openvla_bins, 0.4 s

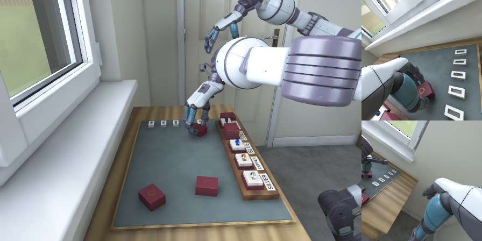R 202 -336 1107, 1 90 44, -100 3 -4, 119, tips 21 -14 152, 30 130 154, 6 130 155. L 65 20 873, 2 90 44, 69 -33 64, 38, tips 22 -29 153, 33 -88 154, 9 -87 154. Base. Camera 452, -1 -90 -44

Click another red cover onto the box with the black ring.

128 128 128 128 128 128 255 128 128 128 128 128 128 128 128 128 161 93 124 120 182 157 50 128 128 128 129 129 128 128 128 128 128 128 128
